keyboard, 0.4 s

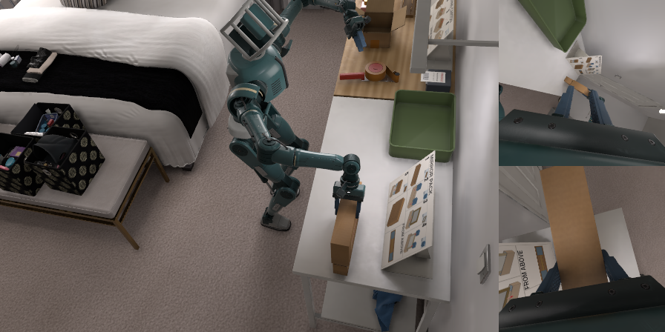R 125 1479 873, -12 90 -41, -96 1 29, 66. L 289 1319 1629, 20 45 -87, 24 -88 -40, 30. Base. Camera 2491, -13 78 61, 99 17 0

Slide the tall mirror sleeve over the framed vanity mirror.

R> d1 f10 x9
